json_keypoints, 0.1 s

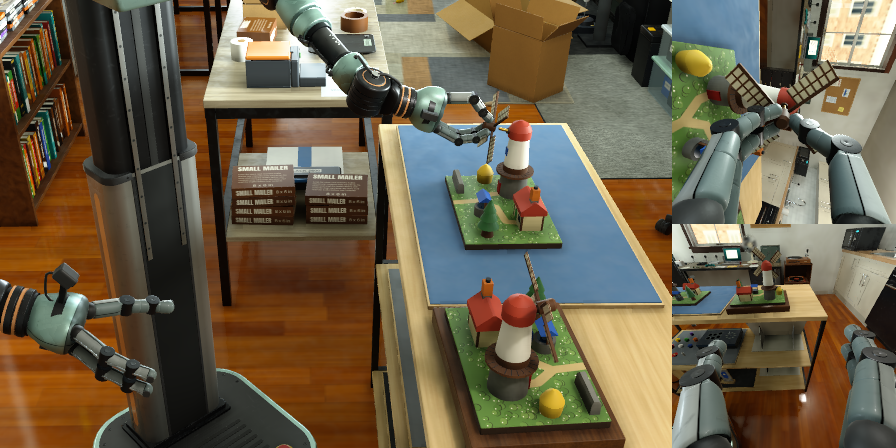R 460 -328 190, 65 70 -29, 74 -67 3, 126, tips 0 -75 146, 12 74 147, -12 74 147. L 332 494 178, 63 72 -29, 18 23 96, 7, tips 0 13 145, 12 -10 146, -12 -12 146. Base. Camera 1190 -701 862, -62 58 -53, 68 73 0
{"right": {"points": [382.4, -411.9, 225.0, 406.4, -278.6, 187.7, 514.5, -376.8, 192.4], "thumb": [0.0, -74.9, 145.6], "index": [11.5, 73.7, 146.7], "middle": [-11.5, 73.7, 146.7]}, "left": {"points": [256.6, 408.0, 213.1, 334.7, 497.5, 191.2, 329.9, 491.2, 165.3], "thumb": [0.0, 13.3, 145.2], "index": [11.5, -10.2, 146.3], "middle": [-11.5, -11.5, 146.1]}, "base": [0.0, 0.0, 0.000]}

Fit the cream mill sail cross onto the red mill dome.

{"right": {"points": [382.6, -411.7, 225.1, 406.5, -278.4, 187.7, 514.6, -376.6, 192.3], "index": [11.5, 73.6, 146.8]}, "left": {"points": [261.6, 410.8, 213.5, 337.5, 500.5, 187.3, 334.7, 495.0, 168.2], "thumb": [0.0, 1.5, 140.3], "index": [11.5, -0.3, 142.3], "middle": [-11.5, -3.4, 143.1]}, "base": [0.0, -0.2, 0.000]}
